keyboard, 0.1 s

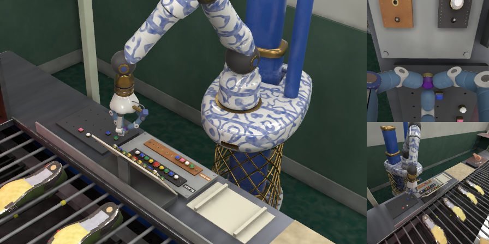R -170 1030 1419, -3 100 3, -95 -2 -30, 15, tips 0 -16 132, 14 8 132, -13 7 132. Base. Camera 1068, 1 57 82, 100 -2 0

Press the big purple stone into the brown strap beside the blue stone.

> d21 s12 x14 thumb 0 1 0 index -1 0 -1 middle 1 -1 -1
